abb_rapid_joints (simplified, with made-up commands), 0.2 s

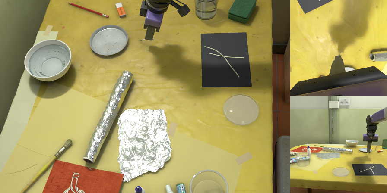R joints -67 80 -95 36 -97 65 -163, 388 758 789, 1 25 -97, -100 4 0, 0. Torso joints 359. Camera -418 543 1789, 49 17 -85, 15 -98 -10
MoveAbsJ [-66.5,80.0,-94.8,36.3,-96.5,65.1,-162.8], v10, fine, tool0;
g_MoveTo 0.0;
Set_torso [358.6];

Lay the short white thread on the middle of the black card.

MoveAbsJ [-59.1,81.5,-97.1,52.4,-99.1,66.1,-153.4], v400, fine, tool0;
